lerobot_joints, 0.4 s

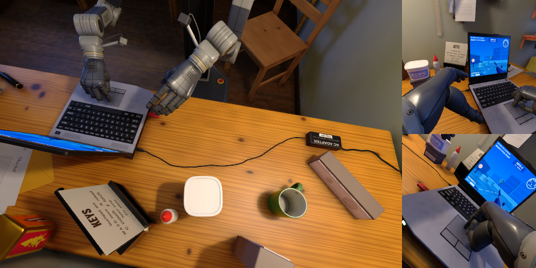R joints 78 35 -79 111 34 -59 4, 517 -246 40, 30 6 -95, 93 19 31, 0, tips 21 44 81, 17 47 124, 6 44 74, -10 40 66, -22 38 60. L joints -17 29 5 104 26 -71 25, 543 -33 160, 14 -72 -68, -96 6 -26, 96, tips 15 12 123, 21 -106 124, 4 -106 125, -12 -107 121, -28 -105 102. Torso joints 445. Base. Camera 854 127 631, -39 -2 -92, -14 99 3
{"right_j1.pos": 78.3, "right_j2.pos": 34.8, "right_j3.pos": -78.9, "right_j4.pos": 111.4, "right_j5.pos": 34.0, "right_j6.pos": -58.6, "right_j7.pos": 4.1, "right_grip.pos": 0, "right_thumb_x.pos": 20.9, "right_thumb_y.pos": 44.3, "right_thumb_z.pos": 80.6, "right_index_x.pos": 17.3, "right_index_y.pos": 47.2, "right_index_z.pos": 124.3, "right_middle_x.pos": 5.9, "right_middle_y.pos": 43.8, "right_middle_z.pos": 74.2, "right_ring_x.pos": -10.1, "right_ring_y.pos": 40.2, "right_ring_z.pos": 66.0, "right_little_x.pos": -22.4, "right_little_y.pos": 38.5, "right_little_z.pos": 59.6, "left_j1.pos": -17.0, "left_j2.pos": 29.3, "left_j3.pos": 4.7, "left_j4.pos": 103.7, "left_j5.pos": 26.2, "left_j6.pos": -71.5, "left_j7.pos": 25.0, "left_grip.pos": 100, "left_thumb_x.pos": 15.2, "left_thumb_y.pos": 12.2, "left_thumb_z.pos": 123.0, "left_index_x.pos": 21.0, "left_index_y.pos": -106.0, "left_index_z.pos": 124.1, "left_middle_x.pos": 3.9, "left_middle_y.pos": -106.4, "left_middle_z.pos": 125.4, "left_ring_x.pos": -12.3, "left_ring_y.pos": -106.7, "left_ring_z.pos": 121.5, "left_little_x.pos": -27.9, "left_little_y.pos": -104.6, "left_little_z.pos": 102.1, "t1.pos": 445.4, "forward.pos": 0.0, "left.pos": 0.0, "turn_left.pos": 0.0}

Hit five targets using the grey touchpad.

{"right_j1.pos": 71.6, "right_j2.pos": 33.9, "right_j3.pos": -77.4, "right_j4.pos": 113.4, "right_j5.pos": 27.8, "right_j6.pos": -61.9, "right_j7.pos": 10.4, "right_grip.pos": 0, "right_thumb_x.pos": 21.3, "right_thumb_y.pos": 45.2, "right_thumb_z.pos": 80.8, "right_index_x.pos": 17.2, "right_index_y.pos": 48.0, "right_index_z.pos": 124.9, "right_middle_x.pos": 5.9, "right_middle_y.pos": 43.8, "right_middle_z.pos": 74.1, "right_ring_x.pos": -10.1, "right_ring_y.pos": 40.3, "right_ring_z.pos": 66.2, "right_little_x.pos": -22.3, "right_little_y.pos": 38.5, "right_little_z.pos": 60.3, "left_j1.pos": -17.0, "left_j2.pos": 29.3, "left_j3.pos": 4.7, "left_j4.pos": 103.8, "left_j5.pos": 26.2, "left_j6.pos": -71.5, "left_j7.pos": 25.0, "left_grip.pos": 100, "left_thumb_x.pos": 15.3, "left_thumb_y.pos": 12.1, "left_thumb_z.pos": 123.0, "left_index_x.pos": 21.1, "left_index_y.pos": -106.1, "left_index_z.pos": 124.2, "left_middle_x.pos": 3.9, "left_middle_y.pos": -106.0, "left_middle_z.pos": 125.1, "left_ring_x.pos": -12.2, "left_ring_y.pos": -107.1, "left_ring_z.pos": 121.4, "left_little_x.pos": -27.8, "left_little_y.pos": -104.8, "left_little_z.pos": 102.3, "t1.pos": 445.2, "forward.pos": -0.1, "left.pos": -0.1, "turn_left.pos": 0.0}
